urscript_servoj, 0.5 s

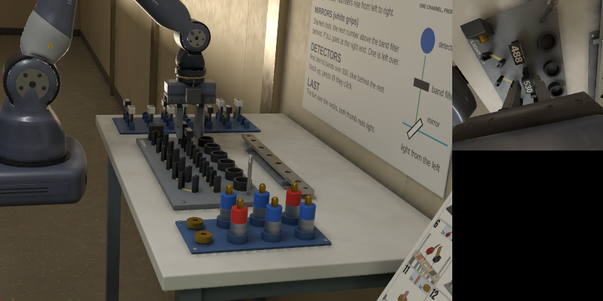R joints -1 24 109 0 47 92, 408 8 62, 1 -1 -100, 100 0 1, 31. Torso joints 484. Base. Camera 37 -1519 505, 28 91 -29, 96 -27 6
servoj([-0.0253, 0.4106, 1.9000, -0.0081, 0.8232, 1.6038])
rq_move(183)
set_torso([0.484])
set_base([0.000, 0.000, 0.0000])

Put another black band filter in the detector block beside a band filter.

servoj([-0.0438, 0.3542, 1.8512, -0.0076, 0.9286, 1.6213])
set_base([0.000, 0.000, 0.0001])
